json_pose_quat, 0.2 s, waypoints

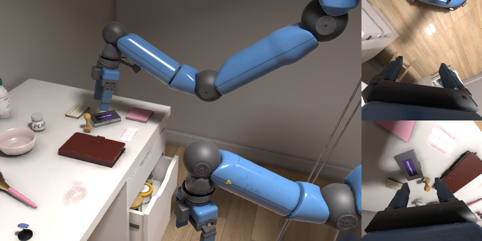R 557 -602 94, 22 -1 -97, 6 100 0, 66. L 531 -44 17, 0 0 -100, 0 100 0, 94. Camera 889 472 700, -43 -74 -51, -88 47 6
{"right": {"position": [0.557, -0.602, 0.094], "rotation": [0.113, 0.032, 0.993, -0.004], "gripper": 0.066}, "left": {"position": [0.531, -0.044, 0.017], "rotation": [0.000, 0.000, 1.000, -0.001], "gripper": 0.094}}

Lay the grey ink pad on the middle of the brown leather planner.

{"right": {"position": [0.544, -0.624, 0.068], "rotation": [0.149, -0.002, 0.989, 0.001], "gripper": 0.082}, "left": {"position": [0.531, -0.045, 0.017]}}
